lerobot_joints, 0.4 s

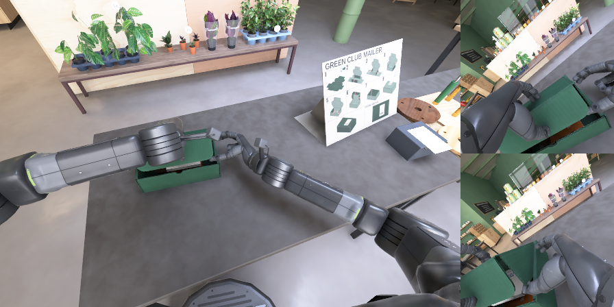R joints 31 37 -53 98 -1 -18 126, 539 -52 84, 30 90 -31, 95 -31 -1, 79, tips 15 -1 125, 24 93 126, 6 93 126, -10 40 66, -21 39 60. L joints 75 28 -85 111 25 -88 85, 513 57 142, 22 1 -98, -97 -6 -22, 61, tips 15 -7 124, 24 -82 125, 6 -83 125, -10 -40 63, -22 -39 57. Torso joints 290. Base. Head -10 48. Camera 89 -14 596, 63 -12 -77, -17 -98 1
{"right_j1.pos": 30.7, "right_j2.pos": 36.9, "right_j3.pos": -53.2, "right_j4.pos": 98.4, "right_j5.pos": -0.8, "right_j6.pos": -17.7, "right_j7.pos": 126.0, "right_grip.pos": 82, "right_thumb_x.pos": 15.2, "right_thumb_y.pos": -0.6, "right_thumb_z.pos": 125.0, "right_index_x.pos": 23.7, "right_index_y.pos": 93.2, "right_index_z.pos": 125.5, "right_middle_x.pos": 5.9, "right_middle_y.pos": 92.8, "right_middle_z.pos": 125.5, "right_ring_x.pos": -10.2, "right_ring_y.pos": 40.2, "right_ring_z.pos": 65.9, "right_little_x.pos": -21.2, "right_little_y.pos": 38.9, "right_little_z.pos": 59.5, "left_j1.pos": 74.8, "left_j2.pos": 28.3, "left_j3.pos": -84.7, "left_j4.pos": 111.5, "left_j5.pos": 24.7, "left_j6.pos": -88.2, "left_j7.pos": 85.3, "left_grip.pos": 63, "left_thumb_x.pos": 14.9, "left_thumb_y.pos": -6.8, "left_thumb_z.pos": 124.1, "left_index_x.pos": 23.7, "left_index_y.pos": -82.3, "left_index_z.pos": 125.0, "left_middle_x.pos": 6.3, "left_middle_y.pos": -82.8, "left_middle_z.pos": 125.0, "left_ring_x.pos": -10.2, "left_ring_y.pos": -40.4, "left_ring_z.pos": 62.9, "left_little_x.pos": -21.6, "left_little_y.pos": -39.2, "left_little_z.pos": 57.0, "t1.pos": 290.1, "forward.pos": 0.0, "left.pos": 0.0, "turn_left.pos": 0.0, "pan.pos": -10.0, "tilt.pos": 48.0}

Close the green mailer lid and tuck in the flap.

{"right_j1.pos": 32.3, "right_j2.pos": 41.3, "right_j3.pos": -54.1, "right_j4.pos": 99.6, "right_j5.pos": 2.4, "right_j6.pos": -15.8, "right_j7.pos": 126.4, "right_grip.pos": 83, "right_thumb_x.pos": 14.3, "right_thumb_y.pos": -1.2, "right_thumb_z.pos": 124.4, "right_index_x.pos": 23.6, "right_index_y.pos": 93.2, "right_index_z.pos": 125.5, "right_middle_x.pos": 5.9, "right_middle_y.pos": 92.9, "right_middle_z.pos": 125.5, "right_ring_x.pos": -10.2, "right_ring_y.pos": 40.3, "right_ring_z.pos": 65.7, "right_little_x.pos": -21.6, "right_little_y.pos": 38.8, "right_little_z.pos": 59.6, "left_j1.pos": 73.9, "left_j2.pos": 28.4, "left_j3.pos": -87.9, "left_j4.pos": 112.5, "left_j5.pos": 19.0, "left_j6.pos": -88.4, "left_j7.pos": 88.5, "left_grip.pos": 46, "left_thumb_x.pos": 15.2, "left_thumb_y.pos": -15.0, "left_thumb_z.pos": 124.0, "left_index_x.pos": 23.5, "left_index_y.pos": -80.0, "left_index_z.pos": 124.9, "left_middle_x.pos": 6.3, "left_middle_y.pos": -79.6, "left_middle_z.pos": 125.0, "left_ring_x.pos": -10.2, "left_ring_y.pos": -40.9, "left_ring_z.pos": 61.4, "left_little_x.pos": -21.0, "left_little_y.pos": -39.7, "left_little_z.pos": 55.8, "t1.pos": 290.0, "forward.pos": 0.0, "left.pos": 0.0, "turn_left.pos": 0.0, "pan.pos": -10.0, "tilt.pos": 48.0}
